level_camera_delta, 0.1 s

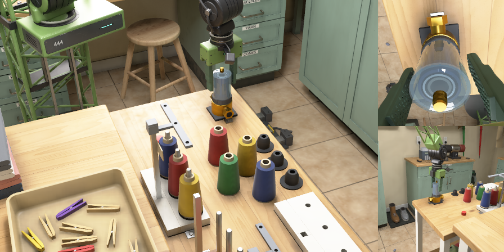R 62 831 1317, 0 100 0, -88 0 -48, 65. Base. Camera 930, -2 60 80, 100 4 0

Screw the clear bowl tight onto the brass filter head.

R500500500500460500500 B500500500
